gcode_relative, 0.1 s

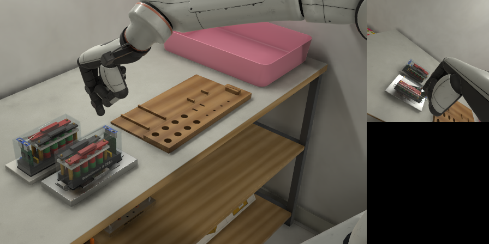R 603 371 983, 4 1 -100, 95 30 4, 0, tips 30 63 114, 25 67 177, 9 62 106, -15 57 94, -31 55 85. Camera -343 787 1604, 70 -47 -54, -54 -84 4

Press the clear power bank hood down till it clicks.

G91 G1 X-12.2 Y-7.4 Z11.6
